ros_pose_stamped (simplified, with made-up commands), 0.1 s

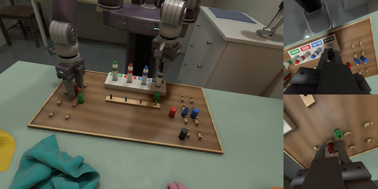R 483 -217 37, 0 1 -100, 97 -24 0, 43. L 377 109 136, -23 6 -97, 47 88 -6, 22. Base. Camera 941 51 465, -75 -1 -66, -12 99 12
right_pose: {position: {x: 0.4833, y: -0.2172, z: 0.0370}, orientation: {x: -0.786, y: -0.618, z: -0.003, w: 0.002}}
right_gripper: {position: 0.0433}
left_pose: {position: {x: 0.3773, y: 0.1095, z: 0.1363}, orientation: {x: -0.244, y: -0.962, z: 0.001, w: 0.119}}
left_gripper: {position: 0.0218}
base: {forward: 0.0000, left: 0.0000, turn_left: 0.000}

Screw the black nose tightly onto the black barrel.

right_pose: {position: {x: 0.4828, y: -0.2178, z: 0.0370}, orientation: {x: -0.786, y: -0.618, z: -0.004, w: 0.001}}
right_gripper: {position: 0.0033}
left_pose: {position: {x: 0.3752, y: 0.1099, z: 0.1345}, orientation: {x: -0.244, y: -0.962, z: 0.001, w: 0.119}}
left_gripper: {position: 0.0000}
base: {forward: -0.0001, left: 0.0002, turn_left: 0.000}
